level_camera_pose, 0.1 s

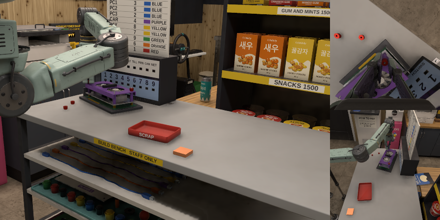R -297 310 1453, 0 100 0, 6 0 100, 13. Base. Camera 400, 1 29 96, 100 -4 0
R426577613500600500506500600013 B500500500

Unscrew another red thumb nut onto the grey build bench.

R425577613500600500454500589008
